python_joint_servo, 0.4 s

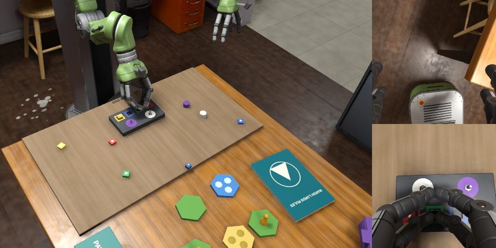R joints 30 -29 55 98 143 120 -137, 443 -393 60, 41 -18 -89, -39 -92 0, 0, tips 18 -5 146, 18 8 146, -18 9 147, -18 -8 146. L joints -7 -18 78 61 135 140 -136, 519 111 99, 19 -16 -97, -6 -99 16, 126, tips 18 74 147, 18 -74 147, -18 -74 147, -18 74 147. Torso joints 594. Camera 929 -1076 832, -29 64 -71, 87 49 7
right.servo_j([0.531, -0.501, 0.952, 1.706, 2.491, 2.086, -2.389])
right.gripper.move(0.000)
right.move_thumb(0.018, -0.005, 0.146)
right.move_index(0.018, 0.008, 0.146)
right.move_middle(-0.018, 0.009, 0.147)
right.move_ring(-0.018, -0.008, 0.146)
left.servo_j([-0.115, -0.307, 1.356, 1.063, 2.355, 2.436, -2.377])
left.gripper.move(0.126)
left.move_thumb(0.018, 0.074, 0.147)
left.move_index(0.018, -0.074, 0.147)
left.move_middle(-0.018, -0.074, 0.147)
left.move_ring(-0.018, 0.074, 0.147)
torso.move(0.594)

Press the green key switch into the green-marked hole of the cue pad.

right.servo_j([0.530, -0.493, 0.920, 1.699, 2.514, 2.043, -2.366])
right.move_thumb(0.018, -0.002, 0.145)
right.move_index(0.018, 0.004, 0.144)
right.move_middle(-0.018, 0.003, 0.144)
right.move_ring(-0.018, -0.004, 0.145)
left.servo_j([-0.116, -0.302, 1.353, 1.059, 2.355, 2.436, -2.376])
